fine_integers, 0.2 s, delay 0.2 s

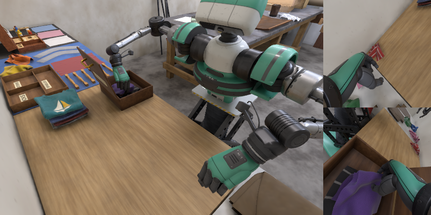R 330 -420 65, 5 -15 -99, 9 99 -14, 15, tips 15 26 124, 15 68 125, 7 43 73, -10 40 66, -21 39 60. L 482 283 190, 1 -9 -100, -92 38 -5, 20, tips 15 -22 124, 15 -71 125, 6 -43 75, -10 -40 66, -22 -39 60. Base. Camera 749 384 641, -51 -59 -63, -75 66 0
33021,-41968,6513,1265,30784,-2248,1537,1510,2559,12409,1513,6849,12526,666,4343,7294,-953,4030,6577,-2147,3881,5973,48218,28308,19010,17191,-25808,1271,2041,1484,-2202,12413,1519,-7150,12534,647,-4336,7453,-987,-4046,6577,-2156,-3881,5965,0,0,0

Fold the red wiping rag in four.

30899,-41084,6910,2821,30922,1479,1685,1519,2453,12411,1500,6951,12526,664,4339,7392,-956,4054,6532,-2135,3864,5974,48218,28314,18983,17190,-25805,1267,2038,1486,-2139,12455,1512,-7115,12533,603,-4358,7401,-996,-4049,6514,-2118,-3928,5931,-9,-7,3
